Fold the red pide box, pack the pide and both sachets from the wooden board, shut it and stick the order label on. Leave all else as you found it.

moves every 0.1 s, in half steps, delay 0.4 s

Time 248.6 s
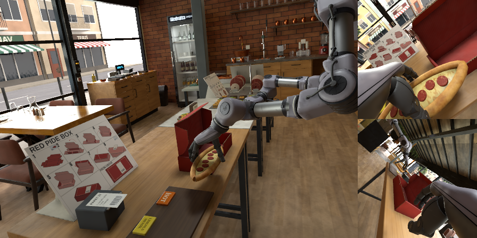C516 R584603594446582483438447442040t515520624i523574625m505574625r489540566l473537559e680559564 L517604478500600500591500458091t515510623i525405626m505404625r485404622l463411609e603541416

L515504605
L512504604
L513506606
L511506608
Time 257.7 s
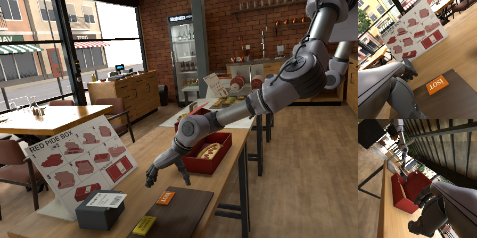C516 R587603599445582487434447447040t515520624i523574625m505574625r489540566l473537559e681559564 L479607446500600500595500470096t515515622i526392623m505391624r484391620l460395602e575527418

hold
hold
hold
hold
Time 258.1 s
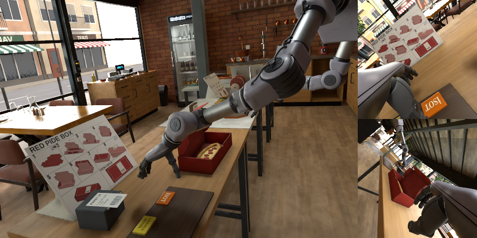C516 R590603604444582490431447451040t515520624i523574625m505574625r489540566l473537559e682559563 L474607457500600500593500464096t515515622i526392623m505391624r484391620l460395602e568527424

L502502499
hold
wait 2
L500514500t500499501m500502501r500502501l501503502
L501526497t500496502i500503502m500506501r501505501l501506503
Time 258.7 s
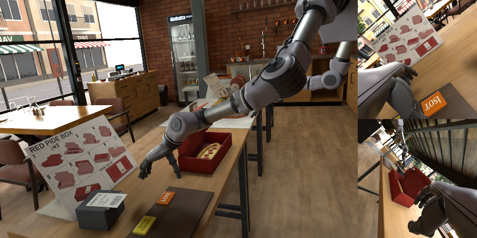C516 R590603604444582490431447450040t515520624i523574625m505574625r489540566l473537559e682559563 L474607457500600500593500464096t515515622i526392623m505391624r484391620l460395602e568527424

L502534499500498500500t500492503i499507503m500509501r501508501l502508504
L502534499t500489502i499510502m500510500r501510501l502508504
L502536499t500490501i499510501m500511500r501511500l501504502
L502534499t500490500i499509500m500511500r501511500
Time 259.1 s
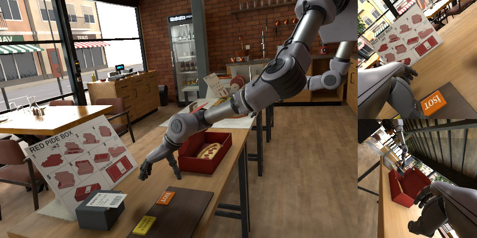C516 R590603603444582490431447451040t515520624i523574625m505574625r489540566l473537559e682559563 L474609457500600500593500464096t515515622i526392623m505392624r484392621l460397602e568528424

L500534500t500491500i499509500m500506501r500505500l501503501
L500534500t500496500i500505500m500505500r500505500l501505502
L502534499t500496500i500504500m500503500r500504500l501506502
L500532500i500501500m500501500
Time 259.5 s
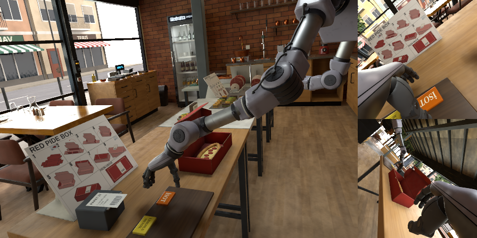C516 R590603604444582490431447450040t515520624i523574625m505574625r489540566l473537559e682559563 L475616456500600500594500465083t515502625i525404626m505405625r485405622l462405607e569533430

L500534500t500491500i500504500m500502500
L500530500t500499500i500501500m500501500
L500520500t500496500i500503500m500503500
Lt500503500i500499500m500501500
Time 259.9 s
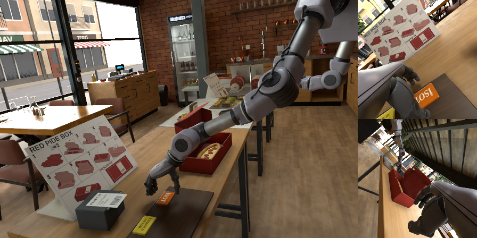C516 R590603604444582490431447450040t515520624i523574625m505574625r489540566l473537559e682559563 L475623456500600500594500465069t515496625i524411626m505411625r485411621l463411609e569537436

hold
Li500499500m500499500
hold
hold
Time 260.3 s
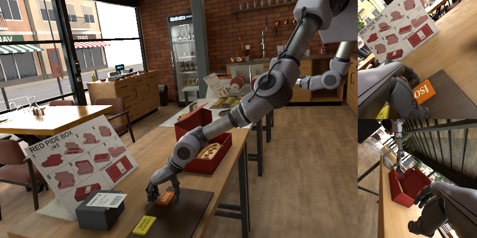C516 R590603604444582490431447450040t515520624i523574625m505574625r489540566l473537559e682559563 L475628456500600500594500465063t515491625i524414626m505413625r486412622l463412609e567539442

Lt500498500i500503500m500504500r500504500l501505500
Lt500494500i499506500m500507500r501507500l502508500
Lt500491500i499509500m500510500r501510500l502510500
Lt500490500i499511500m500511500r501511500l502510500
Lt500490500i499511500m500511500r501511500l502510500
Lt500490500i499511500m500511500r501511500l502510500
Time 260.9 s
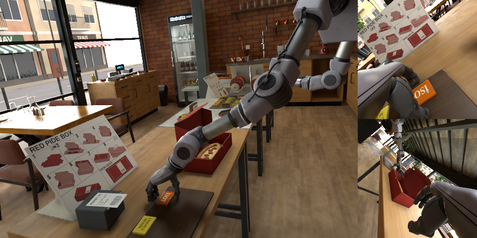C516 R590603604444582490431447450040t515520624i523574625m505574625r489540566l473537559e682559563 L475628456500600500594500465063t515493625i524414626m505415625r486414622l464415609e567539442

Lt500502500m500499500r501511500l502510500
Lt500496499i500501499m500500499r500501500l500502500
Lt500491498i500501499m500500499r500501500
Lt500487498i500501499m500502499r500498500
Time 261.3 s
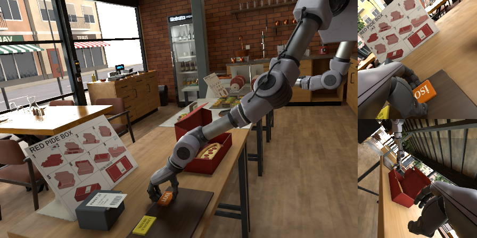C516 R590603604444582490431447450040t515520624i523574625m505574625r489540566l473537559e682559563 L475628456500600500594500465042t515483625i523426626m505427626r487427622l467428609e567539442

Lt500487498i500505499m500504499r500501499
Li500506499r500502499l500502500
Lt500490499i500507499
Lr500501500
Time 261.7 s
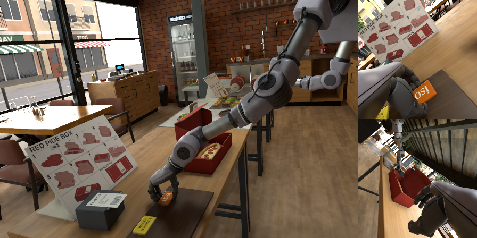C516 R590603604444582490431447450040t515520624i523574625m505574625r489540566l473537559e682559563 L475628456500600500594500465040t516483624i523428625m505427625r487430622l468432609e567539442

L500500500
L499488498i500505499
L499466498
L499440498
L502420499
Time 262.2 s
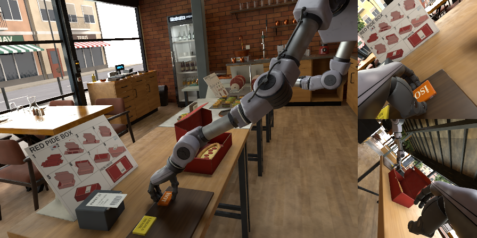C516 R590603604444582490431447450040t515520624i523574625m505574625r489540566l473537559e682559563 L475628456500600500594500465037t515481624i523429625m505429625r487430622l468433609e567539442

L512420504500502500500
L529430510
L554450519
L578468527502502499500
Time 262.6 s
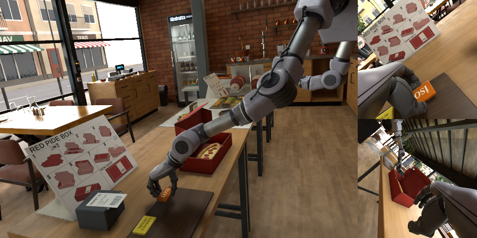C516 R590603604444582490431447450040t515520624i523574625m505574625r489540566l473537559e682559563 L475622456500600500594500465036t515480624i523429625m505429625r487429622l468434609e569537436

L590482537502504499500
L591490545501506497500
L583492557501508497500
L574496567502510499500t501491498r500502499
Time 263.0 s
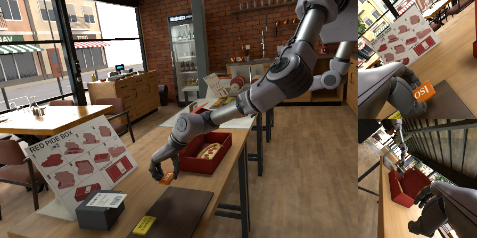C516 R590603604444582490431447450040t515520624i523574625m505574625r489540566l473537559e682558563 L480608458499600499593500464036t515480624i523429625m505429625r487429622l468434609e572526420

L568498579502512499500
L560500589500514500500
L553500591499516498500
L554500595499516498500
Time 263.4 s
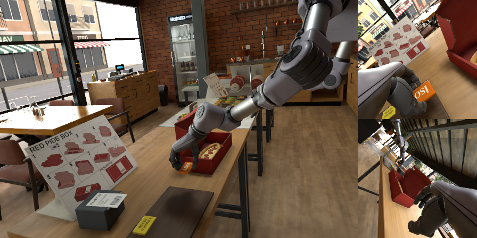C516 R590603604444582490431447451040t515520624i523574625m505574625r489540566l473537559e682558563 L498605467500600499592500461036t515480624i523429625m505429625r487429622l468434609e577520411

L549502593502512499500
L546502596502510499500
L539504599500508500500
L530506604
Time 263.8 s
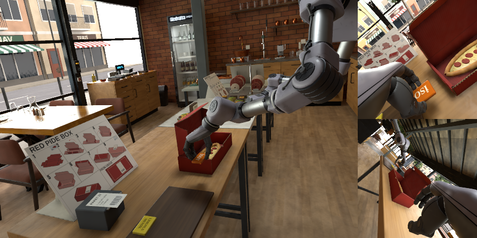C516 R590603604444582490431447451040t515520624i523574625m505574625r489540566l473537559e682559563 L511604485499600499588500452036t515480624i523429625m505429625r487430621l468434609e587533416

L524508606
L522508605
L520506606
L520508606
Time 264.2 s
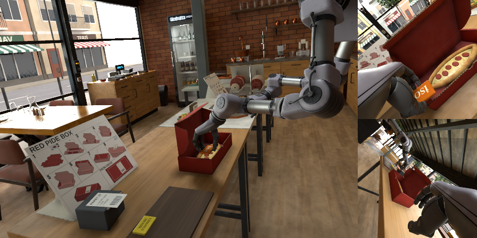C516 R590603603444582490431447451040t515520624i523574625m505574625r489540566l473537559e682559563 L520605504500600500584500446036t515480624i523429625m505429625r487430621l468434609e598550433

L522508605
L521508603
L517504581
L507502542
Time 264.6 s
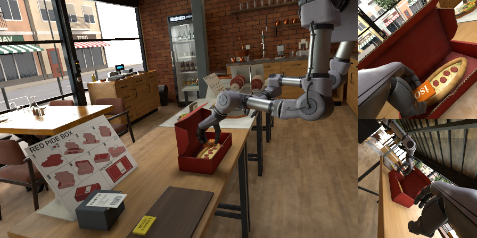C516 R590603603444582490431447451040t515520624i523574625m505574625r489540566l473537559e682559563 L525606526500600500584500445036t515480624i523429625m505429625r487430621l468434609e607560460

L502502510
hold
hold
L489526504
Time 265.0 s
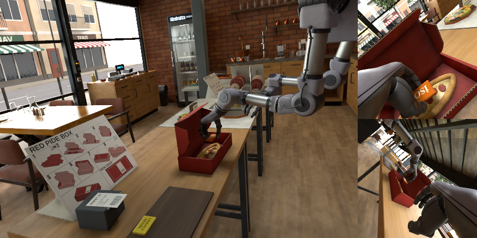C516 R590603604444582490431447450040t515520624i523574625m505574625r489540566l473537559e682559563 L529608547500600500584500445036t515480624i523429625m505429625r487430621l468434609e612561482

L477552508t502492499r499500500
L479564506
L489560504
L498554501
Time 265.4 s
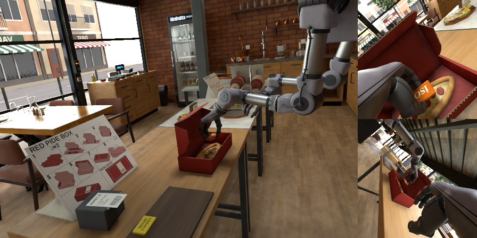C516 R590603604444582490431447450040t515520624i523574625m505574625r489540566l473537559e682559563 L529608548500600500584500445036t515480624i523429625m505429625r487430621l468434609e612561483

L500542500
L500522500
L500508500
hold
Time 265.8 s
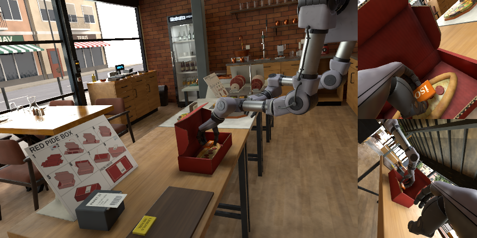C516 R590603604444582490431447450040t515520624i523574625m505574625r489540566l473537559e682559563 L526620549500600500584500445036t516480624i523429625m505429625r487430621l468434609e608560485

L500500500
R507496502500504500500 Lt500494499i500504499
R542480510497524499500 Lt500498500i500501500m500501500
R583462518496544500500 Lt500501500i500499500m500499500
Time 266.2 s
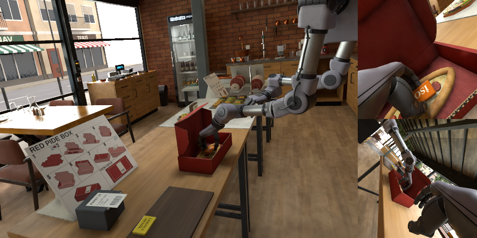C516 R590603604444582490431447450040t515520624i523574625m505574625r489540566l473537559e682559563 L526625549500600500584500445036t516480624i523429625m505429625r487430621l468434609e607560486

R608452522496556500500 Lr500499500l500499500
R607448524496558500500 Lt500501500i500499500m500499500r500498500l500498500
R605444525496558501500 L496494501i500499500m500499500r500498500
R607444524496558501500 L498486501t500502500i500497500m500497500r500496500l499496500
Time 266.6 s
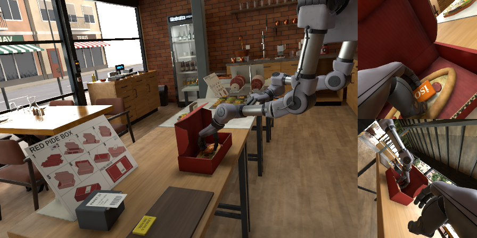C516 R595600605444582495426447459040t515520624i523574625m505574625r489540566l473537559e686560560 L525625550500600500584500445038t516481624i523428625m505429625r487430621l468434609e607560486

R607446524496560500500 L502466499t500506500i501492500m500493500r499491500l498492500
R605446525496560500500 L505448496t500507500i501492500m500492500r499491500l498489500
R601446525498558501500 L512436481t499504500r499493500l498491500
R606446527497560499500 L526434461i500498500l499494500
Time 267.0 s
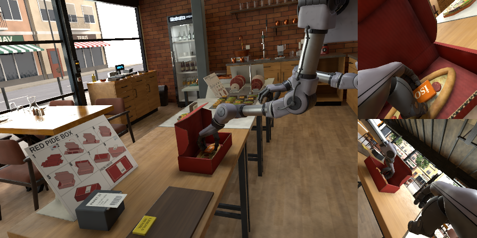C516 R617589611446583515416446493040t515520624i523574625m505574625r489540566l473537559e711561547 L525625549500600500584500445041t516483624i523426625m505427625r487428621l468432609e607560486

R605446525497560499500 L539444437l499496500
R596450524497558499500 L537454420
R561468516499536498500 L516472411499496498500
R524486508502516499500 L492484403499492498500
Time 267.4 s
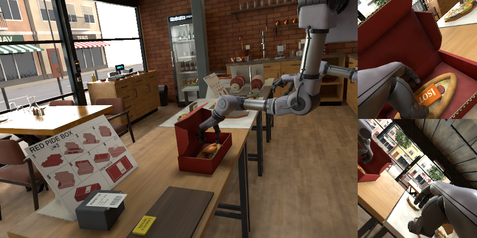C516 R639578617456584533420447529040t515520624i523574625m505574625r489540566l473537559e729555534 L527614547500600500584501445055t515489624i524418625m505419625r486419621l465420609e610561483

L470492400500490500500
L459496396500488500500
R499502498 L458500396500488500500
L458498398500488500500
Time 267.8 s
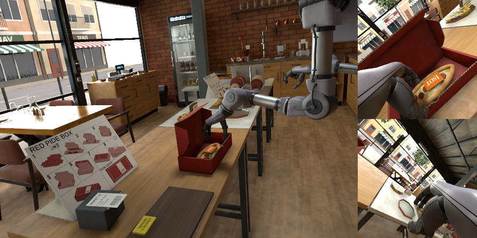C516 R655570621468585542433449553040t515520624i523574625m505574625r489540566l473537559e738549527 L533606531500600500585500447055t515489624i524418625m505418625r486418621l464418609e616561468

L455498401500490500500
L448500406500492500500
L433504422500504500500
L414506434498520501500
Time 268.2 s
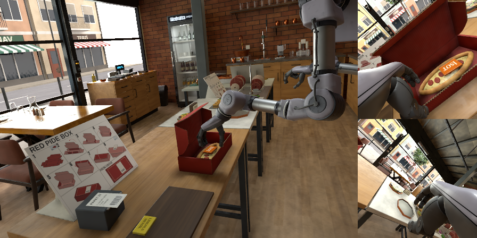C516 R655570622469585543433448553040t515520624i523574625m505574625r489540566l473537559e737549526 L525605509500600500589500454055t515489624i524418625m505418625r486418621l464417609e607556444

L393506448498534501500
L383506460500540500500
L378506468500540500500
L385506472500538500500
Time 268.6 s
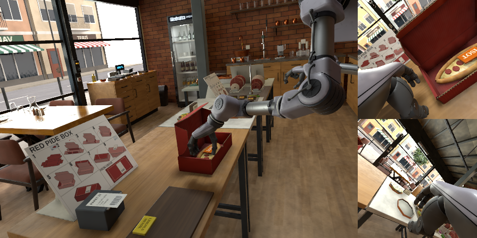C516 R655570622469585543433448553040t515520624i523574625m505574625r489540566l473537559e737550526 L513605491500600500589500454055t515489624i524418625m505418625r486418621l464417609e593542424

L423504482501526502500
L470500494501512502500
L499502498
hold
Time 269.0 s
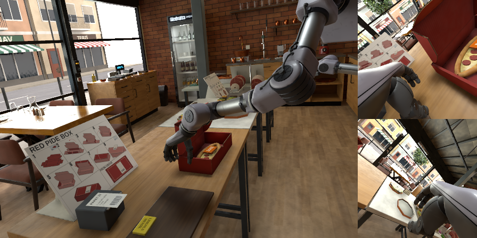C516 R655570622469585543433448554040t515520624i523574625m505574625r489540566l473537559e737550526 L489607483500600500573499432055t515489624i524418625m505418625r486418621l464417609e574533424

hold
R500500500
B505501506
B515503519
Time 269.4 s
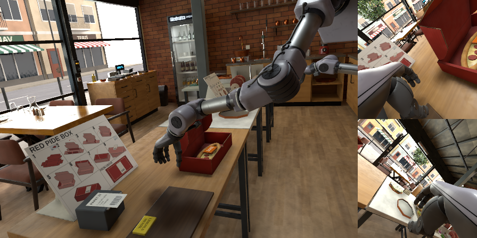C516 R655570622469585543433448554040t515520624i523574625m505574625r489540566l473537559e737550525 L482607481500600500567500426055t515489624i524418625m505418625r486418621l464417609e567532430

B529507535
B542510549
B552513561
B558516570
